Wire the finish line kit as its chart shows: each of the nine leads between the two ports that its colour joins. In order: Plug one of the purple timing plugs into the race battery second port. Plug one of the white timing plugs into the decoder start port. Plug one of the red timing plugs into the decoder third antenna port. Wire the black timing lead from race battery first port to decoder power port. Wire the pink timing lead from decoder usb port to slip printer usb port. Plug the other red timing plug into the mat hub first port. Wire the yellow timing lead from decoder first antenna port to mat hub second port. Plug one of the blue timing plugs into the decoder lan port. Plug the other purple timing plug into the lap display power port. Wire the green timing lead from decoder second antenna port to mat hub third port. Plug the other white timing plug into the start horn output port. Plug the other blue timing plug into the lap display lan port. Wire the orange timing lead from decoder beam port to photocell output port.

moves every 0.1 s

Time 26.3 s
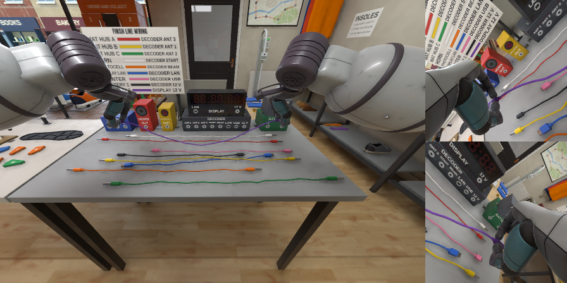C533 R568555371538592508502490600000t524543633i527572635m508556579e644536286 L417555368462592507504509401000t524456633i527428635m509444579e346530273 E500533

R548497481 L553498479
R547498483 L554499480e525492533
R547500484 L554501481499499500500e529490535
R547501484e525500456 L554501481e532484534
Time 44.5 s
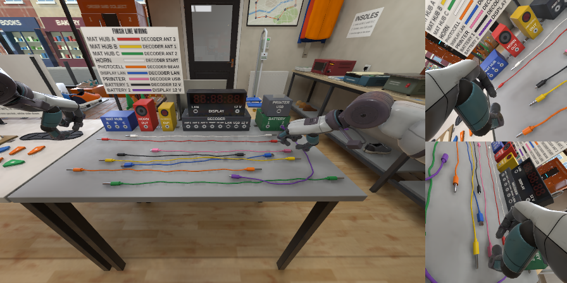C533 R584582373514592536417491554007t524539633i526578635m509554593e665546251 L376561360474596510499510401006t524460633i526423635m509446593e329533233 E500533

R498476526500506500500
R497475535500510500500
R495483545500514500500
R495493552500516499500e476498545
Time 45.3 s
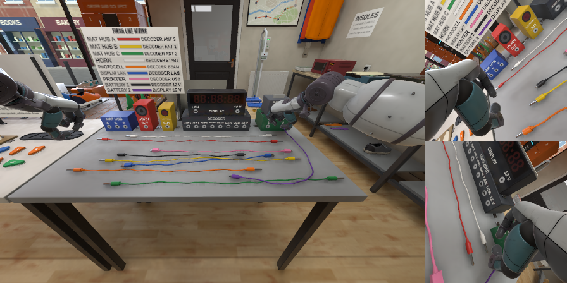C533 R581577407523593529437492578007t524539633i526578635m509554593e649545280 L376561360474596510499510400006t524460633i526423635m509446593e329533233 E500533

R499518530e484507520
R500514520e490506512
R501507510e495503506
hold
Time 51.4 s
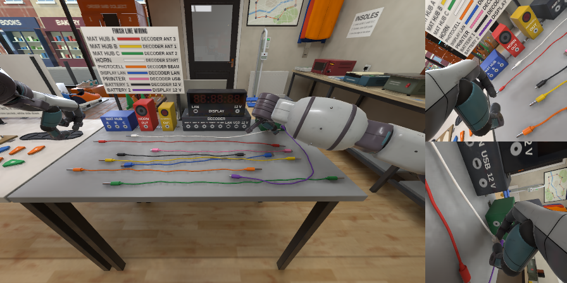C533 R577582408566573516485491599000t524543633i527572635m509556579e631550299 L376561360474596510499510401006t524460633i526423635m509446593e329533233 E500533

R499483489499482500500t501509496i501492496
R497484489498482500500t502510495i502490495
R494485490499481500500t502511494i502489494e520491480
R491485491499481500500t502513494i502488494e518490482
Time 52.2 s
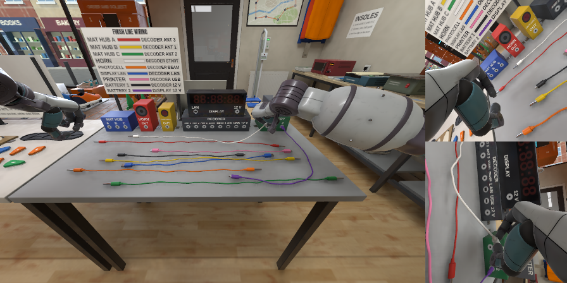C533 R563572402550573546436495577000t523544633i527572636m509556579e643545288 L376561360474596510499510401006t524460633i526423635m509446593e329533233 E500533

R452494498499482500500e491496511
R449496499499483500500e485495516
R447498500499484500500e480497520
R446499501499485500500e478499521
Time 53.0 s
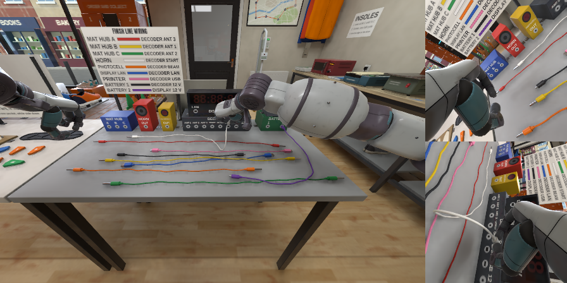C533 R518570405526574562409498540000t524544633i527572636m509556579e626543303 L376561360474596510499510401006t524460633i526423635m509446593e329533233 E500533

R454504511499482500500t503513493i502487493e475500518
R461506514499481500500t503514493e478501515
R470507517500481500500
R479508519500482500500
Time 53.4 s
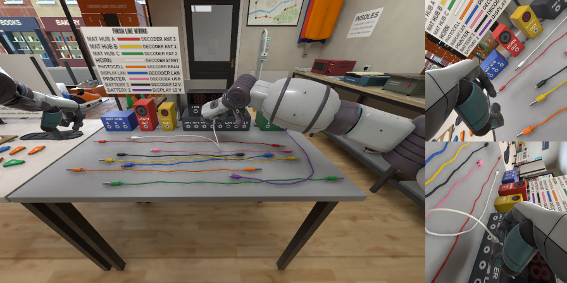C533 R502573411510574566401500515000t524544633i528572636m509556579e616543310 L376561360474596510499510401006t524460633i526423635m509446593e330533233 E500533

R488509520499486501500
R494508518499491501500
R498505511
R499501503501499500500
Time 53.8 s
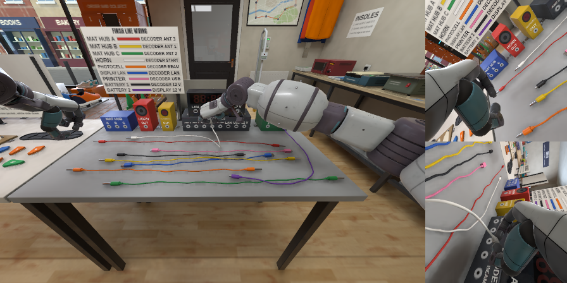C533 R499575417502575566400500503000t524544633i528572636m509556579e611546313 L376561360474596510499510401006t524460633i526423635m509446593e329533233 E500533

Rt502512494i501488494
R501500499t501508496i500492496
Rt501506497i500494497
hold
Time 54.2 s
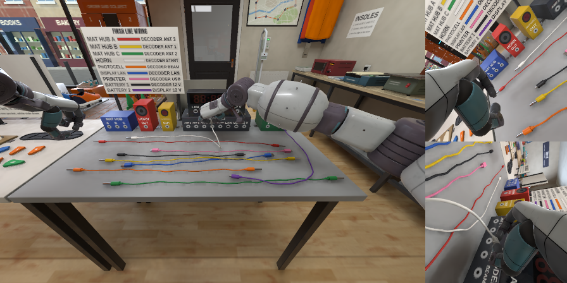C533 R499575417502575567400500503000t524544634i527572636m509556579e612546313 L376561360474596510499510401006t524460633i526423635m509446593e329533233 E500533

hold
R501509499t502507496
R502518499
R503527500t502508496i502493496e501510499
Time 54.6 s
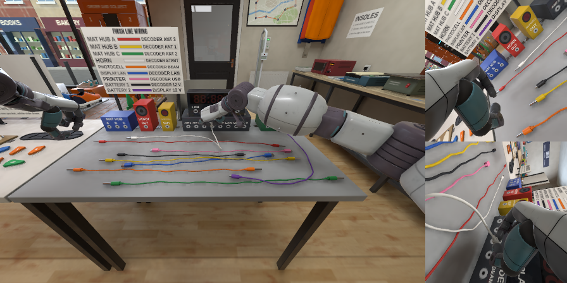C533 R500580417502575567400500504000t524543633i527571636m509556579e612548313 L376561360474596510499510401006t524460633i526423635m509446593e329533233 E500533

R503529503e502510498
R502525506i501494497
R501517510t501507497
R500506510
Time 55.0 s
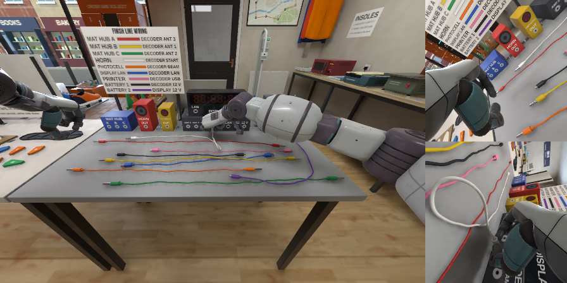C533 R500589420502575567400500503000t524543633i527571636m509556579e611552313 L376561360474596510499510401006t524460633i526423635m509446593e329533233 E500533

R500502507
R500500506
R500500507
R501501508
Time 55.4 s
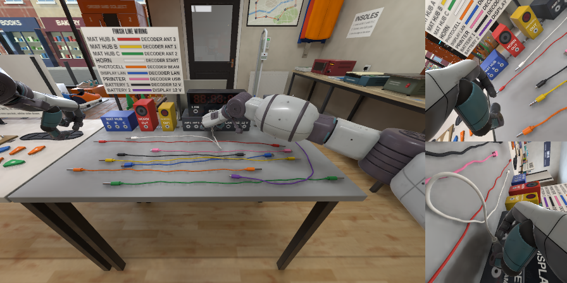C533 R500589423502575567400500503000t524543633i527572636m509556579e610552314 L376561360474596510499510401006t524460633i526423635m509446593e329533233 E500533

R501501507
R500501504t502509496i502492496
R501500503t502510495i502491495
Rt501512494i502489494
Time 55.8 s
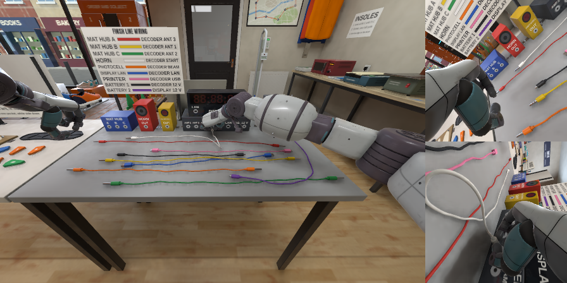C533 R500589424502575567400500503000t525544633i528572636m509556579e609552314 L376561360474596510499510401006t524460633i526423635m509446593e329533233 E500533

Rt501513493i502488493
Rt501515493i502486493
Rt501512494i502489494
Rt501504498i501496498
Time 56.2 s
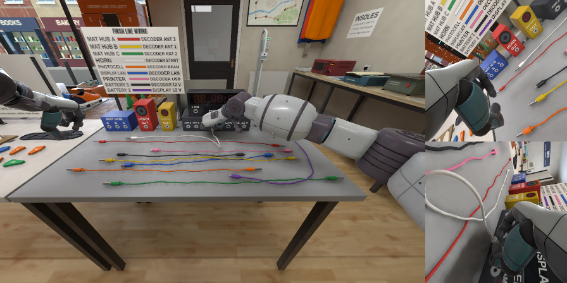C533 R500589424502575567400500503000t525544633i527572636m509556579e609552314 L376561360474596510499510401006t524460633i526423635m509446593e329533233 E500533

R501501501t500499500i501500500
Ri500501500
Rt500498500
Ri499502500
Rt500496500i499503500
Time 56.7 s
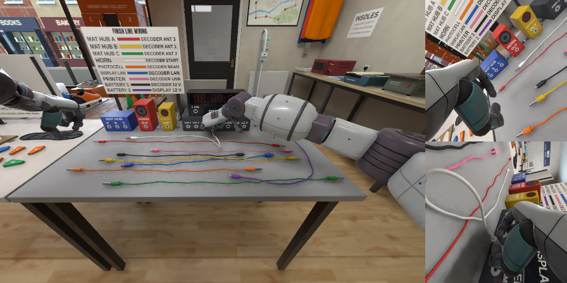C533 R500589424502575567400500504003t525542633i527573636m509556579e609552314 L376561360474596510499510401006t524460633i526423635m509446593e329533233 E500533

Rt500496500i499505500
Rt500498500m500500501
Rm500499507
Rm500498509
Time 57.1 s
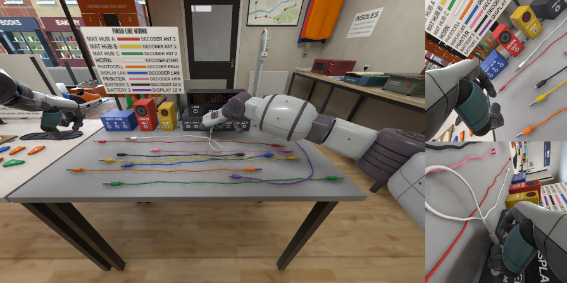C533 R501589424502575567400500504008t525539633i526578636m509556581e609552314 L376561360474596510499510401006t524460633i526423635m509446593e329533233 E500533

Rm500498509
Rm500500507
hold
R500500499498500500500m500501503
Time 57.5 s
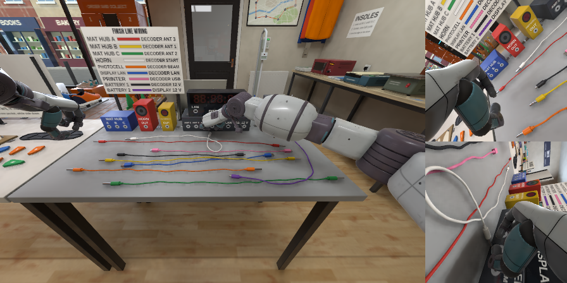C533 R500589424502575567400500504007t525539633i526578636m509554591e609552314 L376561360474596510499510401006t524460633i526423635m509446593e329533233 E500533

R500501495492501501500
R500502492486504502500
R500503490482505503500
R500503490481505503500e491493505
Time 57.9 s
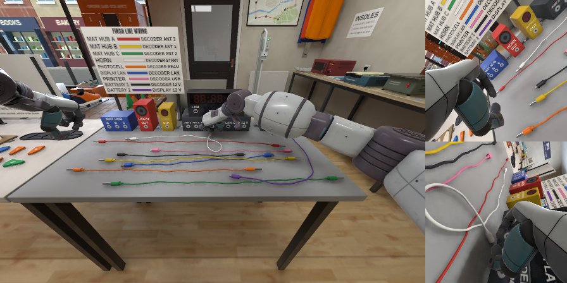C533 R501591420502585553400498508007t525539633i526578636m509555593e606552315 L376561360474596510499510401006t524460633i526423635m509446593e329533233 E500533

R500502494480505503500
R500500499482505503500
R500500501488503502500t499500500
hold
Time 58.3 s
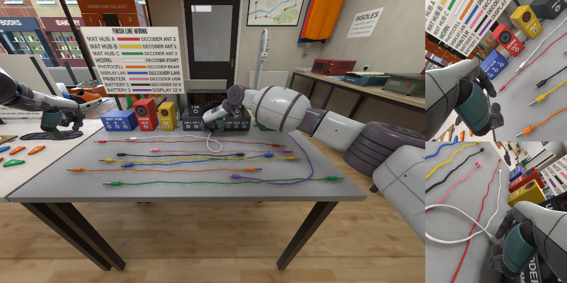C533 R500592418501595531401496515007t525539633i526578636m509555593e601550318 L376561360474596510499510401006t524460633i526423635m509446593e330533233 E500533

hold
hold
hold
hold
R499499500t500503500i500496500
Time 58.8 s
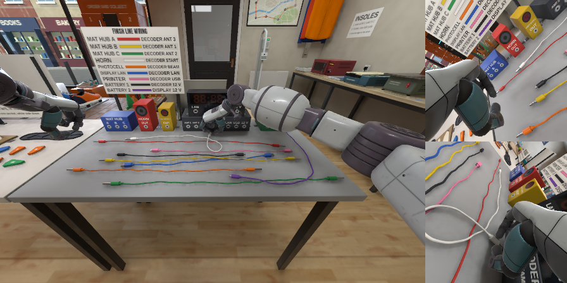C533 R501592418501595530401497515007t524539633i526578636m509555593e601550318 L376561360474596510499510401006t524460633i526423635m509446593e329533233 E500533

R499498499501500500500t500505500i500494500
R499498499i501494500
R500499500t500503500i501494500
R500500501t500503500i501494500
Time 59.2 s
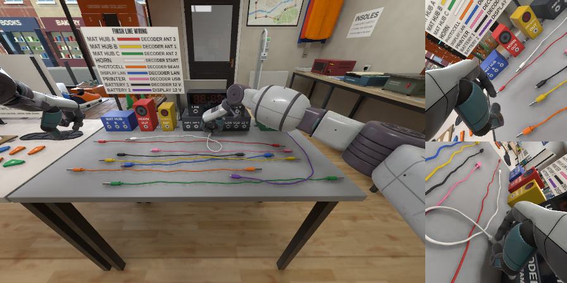C533 R500591418501595531401496515000t524544633i527571636m509555593e601550318 L376561360474596510499510401006t524460633i526423635m509446593e329533233 E500533

Rt500503500i500494500
R500501502t500504500
R501500503t500504500
R500500505t500504500
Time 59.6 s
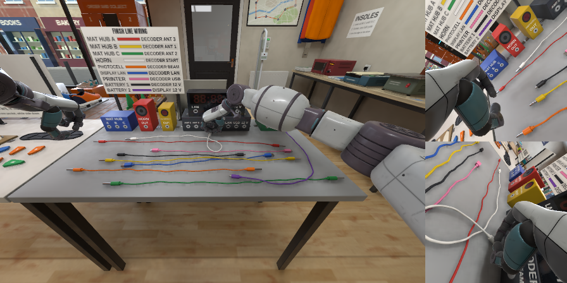C533 R500591419501595531401497515000t524548634i528566636m509555593e600550318 L376561360474596510499510401006t524460633i526423635m509446593e329533233 E500533

R500500507t500500499i500498499
R500500509t501504497i501494496m500500499
R500500509t501501499i501497498m500499496
R499500508
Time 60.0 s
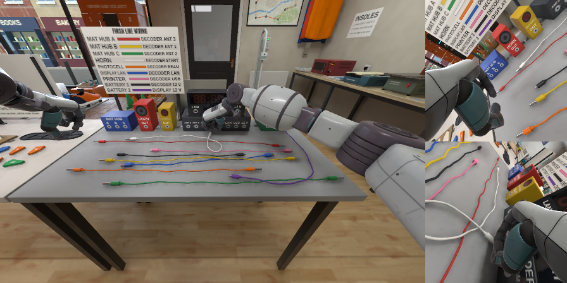C533 R500591422501595531401496515000t524548633i528564635m509555591e598550319 L376561360474596510499510401006t524460633i526423635m509446593e329533233 E500533

R500500508m500500496
R500500509m500500497
R500500508t500502499m500500497
R500500505m500500498
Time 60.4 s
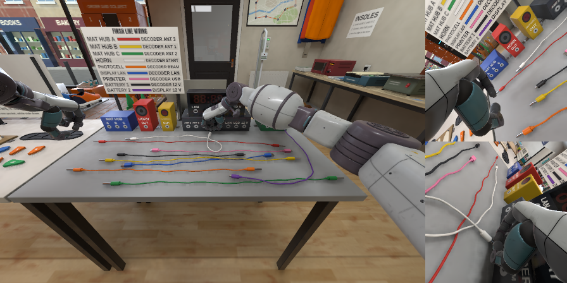C533 R500591425501595531401496514000t524548633i528565635m509554586e595551321 L376561360474596510499510401006t524460633i526423635m509446593e329533233 E500533

Rt500501499i500499499
R501501504
hold
R502500500
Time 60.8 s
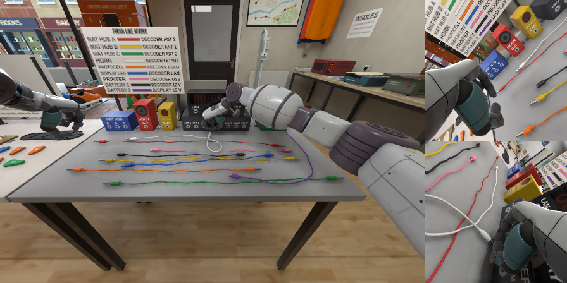C533 R500591425501595532401496513000t524548633i528565635m508554585e595551321 L376561360474596510499510401006t524460633i526423635m509446593e329533233 E500533

R502500497
R501501497
hold
hold
hold
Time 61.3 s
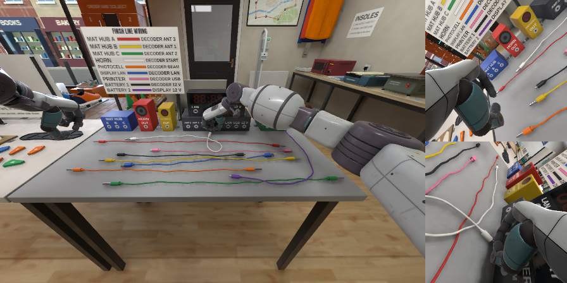C533 R500591424501595531401496515000t524548633i528565635m509554585e596551320 L376561360474596510499510401006t524460633i526423635m509446593e329533233 E500533

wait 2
Rt500499500i500502500m500500502
R500499499t500496500i499507500m500500503
Rt500494500i498509500m500500507
hold
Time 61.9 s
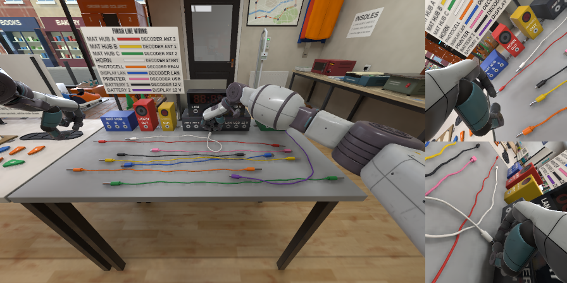C533 R500591424501595531401496515000t524544633i527573635m509554591e596551320 L376561360474596510499510401006t524460633i526423635m509446593e329533233 E500533

Rt500497501m500500503
Rm500500501
Ri500501500
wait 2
R500499499e501495500
R500495498
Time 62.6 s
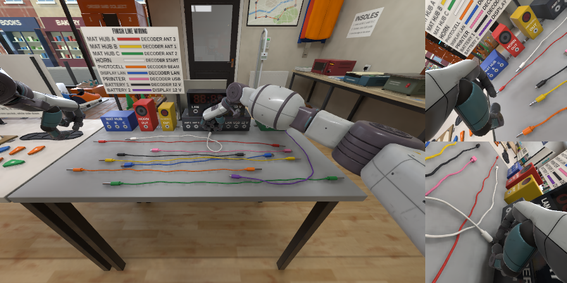C533 R500591424501595531401497515003t524541634i527575635m509554592e596550320 L376561360474596510499510401006t524460633i526423635m509446593e329533233 E500533

R500489498t500498500i499501500
R500484498502500500500i499502500
R500479499505500500500i500502500
R500477498509500500500t500499500
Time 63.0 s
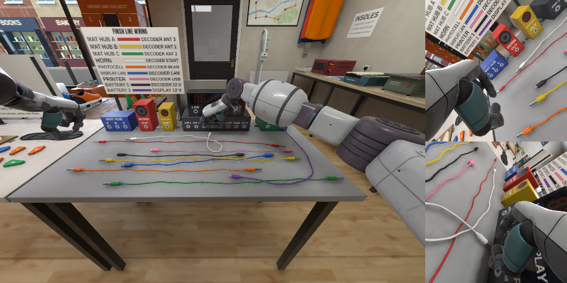C533 R500585423501594534401496514005t524540634i526577635m509554592e598547319 L376561360474596510499510401006t524460633i526423635m509446593e329533233 E500533

R500477496512501500500
R501478493513501500500e521491491
R501480492512500500500e520490491
R500487494508500500500
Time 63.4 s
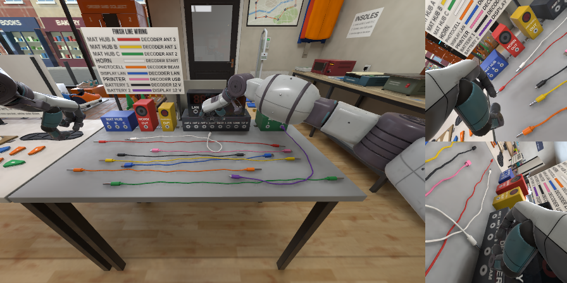C533 R500575421502586550401494515006t524540634i526577635m509554592e606544316 L376561360474596510499510401006t524460633i526423635m509446593e329533233 E500533

hold
hold
hold
R499500497496501502500
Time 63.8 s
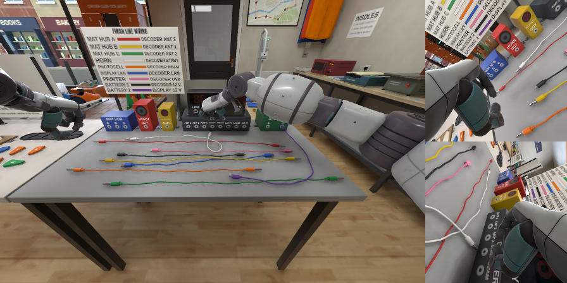C533 R500574421502585552401494515006t524540634i526577635m509554592e607543316 L376561360474596510499510401006t524460633i526423635m509446593e329533233 E500533

R499501495493501503500
R498508502491502503500
R498516509490502503500
R498517512492502502500
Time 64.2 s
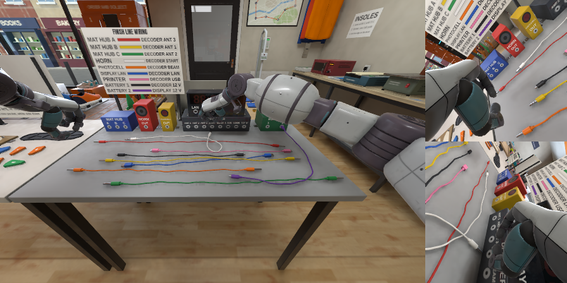C533 R499577421499591542402491518006t524540634i526577635m509554592e603545317 L376561360474596510499510401006t524460633i526423635m509446593e329533233 E500533

R499514511496501501500
R499507506
hold
R500499500500500500500
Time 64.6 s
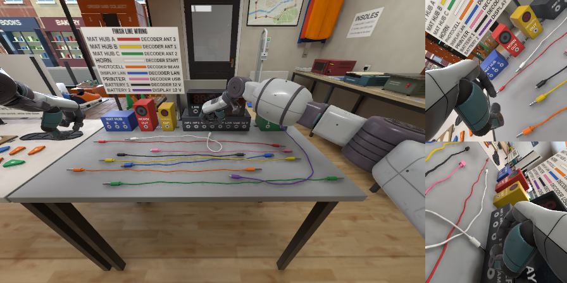C533 R499581424499592538402491519006t524540634i526577635m509554592e600547318 L376561360474596510499510401006t524460633i526423635m509446593e329533233 E500533

hold
R500500500
R500501499501500500500
R499507496506502498500
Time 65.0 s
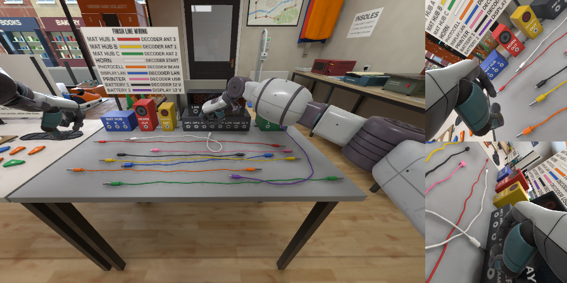C533 R499581424499592538402491519006t524540634i526577635m509554592e601547318 L376561360474596510499510401006t524460633i526423635m509446593e329533233 E500533

R497515493511504497500e516499493
R496519492514505496500
R496520492515504496500
R496521492516504496500
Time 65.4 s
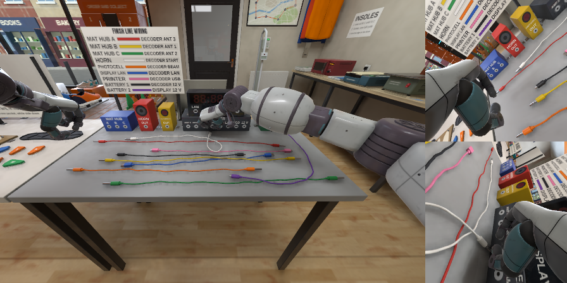C533 R498588422507584554403492524006t524540634i527577635m509554592e607547316 L376561360474596510499510401006t524460633i526423635m509446593e329533233 E500533

R497523493515504497500
R498521496510503498500
R499518498
R499510499502500500500
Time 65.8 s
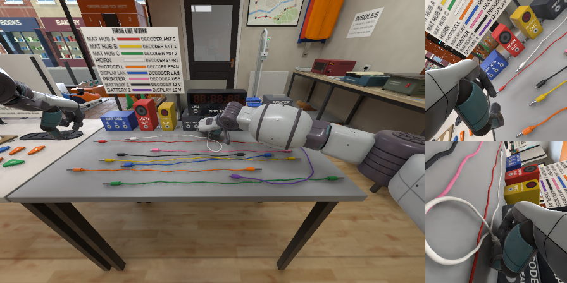C533 R497595420512575566404492527006t523540633i527577635m509554593e609554314 L376561360474596510499510401006t524460633i526423635m509446593e329533233 E500533

hold
Rt502499500
Rt502503500i500497500
Rt502505500i501495500
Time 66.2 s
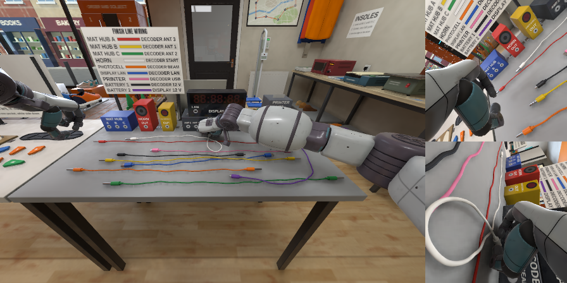C533 R497596420512574566404491527005t522540633i526577635m509554592e609555314 L376561360474596510499510401006t524460633i526423635m509446593e329533233 E500533

hold
Ri501495500
Rt500499501i500495500
Rt501502499i501495498m500500499
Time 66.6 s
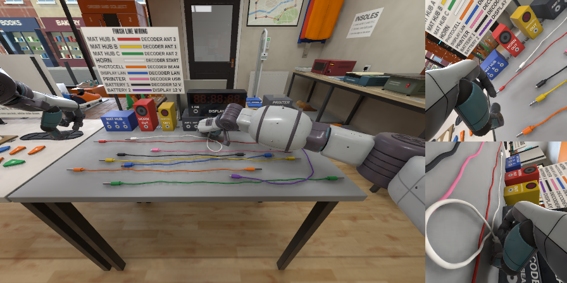C533 R497595420511574567404491527000t524544633i526574636m509554592e609555314 L376561360474596510499510401006t524460633i526423635m509446593e329533233 E500533

Rt502507496i502491495m500500496
Rt502512494i503488493
Rm500500496
Rt501512495i502487494m500500496
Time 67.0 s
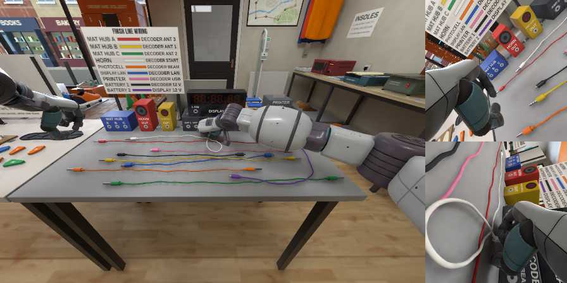C533 R497595420511574567404491527000t524545632i528573635m509554588e609555314 L376561360474596510499510401006t524460633i526423635m509446593e329533233 E500533

Rm500500496
Rm500500496
Rt502512494m500500496
R501503501
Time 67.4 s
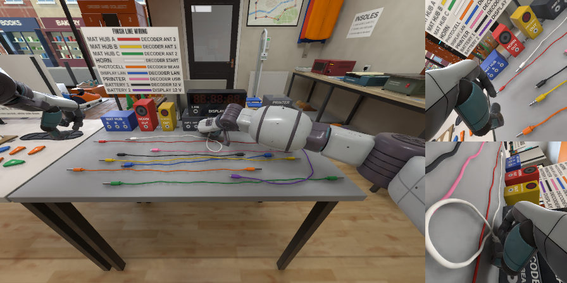C533 R497596420511574567404491527000t524545633i527573635m509554583e609555314 L376561360474596510499510401006t524460633i526423635m509446593e329533233 E500533

R501499500m500500497
R501493498499498498500
R502486495499493497500t501511495i502488494m500501498e505481499
R503479493499489496500t501509496i502490495m500501498e508473498
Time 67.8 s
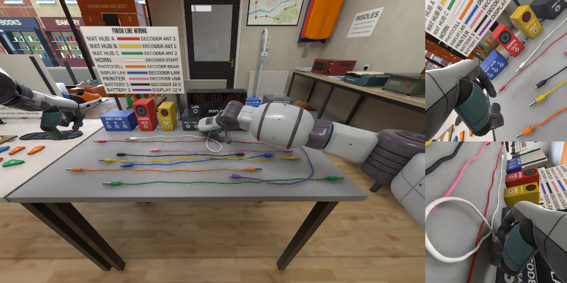C533 R497593419510574566403493523000t524545633i527573636m509554580e610551313 L376561360474596510499510401006t524460633i526423635m509446593e329533233 E500533

R505475493499487496500t502507496i502491495m500502498
R506476495498488496500t502509496i502490495m500501499
R506478498498490497500t502510495i502489494
R504485500498493498500t501512494i502488493
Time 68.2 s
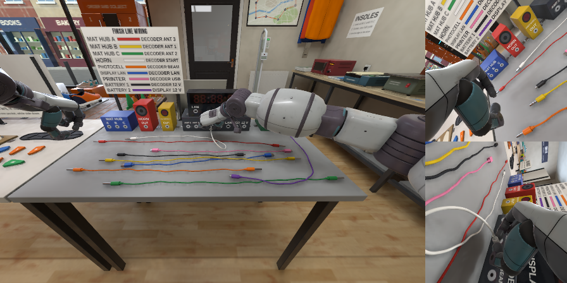C533 R499583417503574567400499506000t524545633i527573636m509556578e613543312 L376561360474596510499510401006t524460633i526423635m509446593e329533233 E500533

Ri502487493
Rt501509496i502491495
Rt501505498i501494497
hold
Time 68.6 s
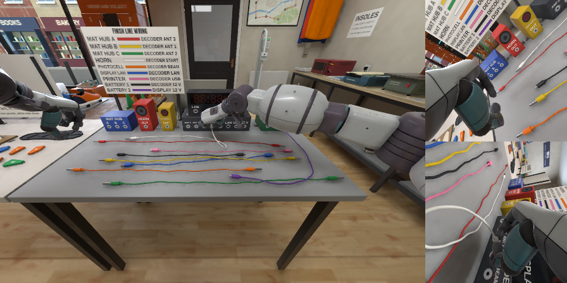C533 R500582417502575566400500503000t524545633i527573636m509556578e613542312 L376561360474596510499510401006t524460633i526423635m509446593e329533233 E500533

hold
R501509499
R502519500500500499500
R502521506e499507500
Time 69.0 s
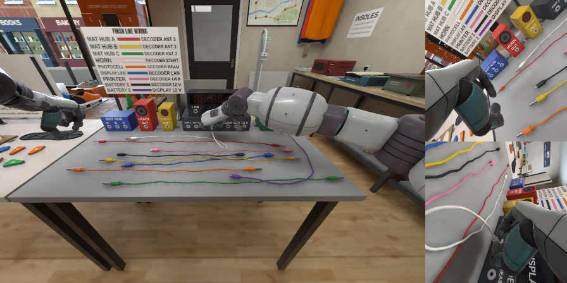C533 R500585417502575566400500503000t524544633i527573635m509556578e613544312 L376561360474596510499510401006t524460633i526423635m509446593e329533233 E500533

R502514512e494504503
R501506511e494504503
R500502508e496502502
R500500506e498500501
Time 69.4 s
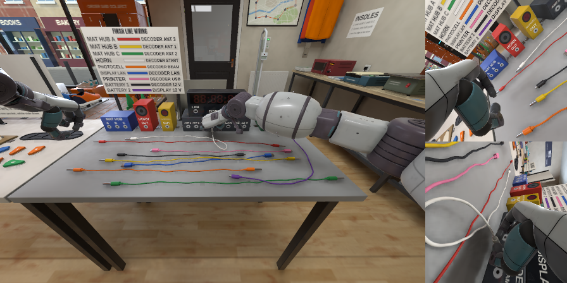C533 R500589421503575566400501503000t524544633i527573635m509556578e611545314 L376561360474596510499510401006t524460633i526423635m509446593e329533233 E500533

R500499506e496501502
R500500507501500500500e496500502
R500501507
R500501506
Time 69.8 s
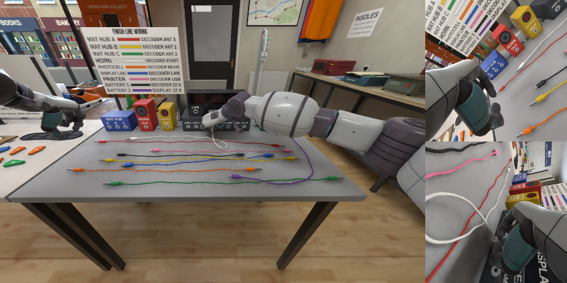C533 R500589423503575566400501503000t524544633i527573635m509556578e609545314 L376561360474596510499510401006t524460633i526423635m509446593e329533233 E500533

R501500506t500507497i501493497
R501500505t500508496i501492496
Rt500510495i502491495
Rt501511495i502490495
